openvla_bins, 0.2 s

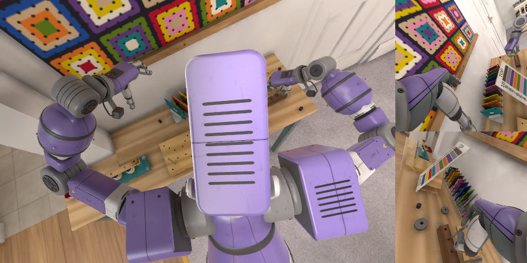R 329 -171 895, 9 30 95, -93 -30 19, 6, tips 18 32 106, 18 63 108, 7 44 74, -10 40 66. L -177 -131 636, 12 17 98, -38 92 -11, 96, tips 15 12 123, 21 -106 124, 4 -106 125, -13 -107 122. Base. Camera 926, -16 -33 -93

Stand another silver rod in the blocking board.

128 128 129 128 128 128 15 128 129 127 129 127 128 128 128 128 128 128 128 128 128 128 128 128 128 255 128 128 128 128 128 128 128 128 128 128 128 128 128 128 128
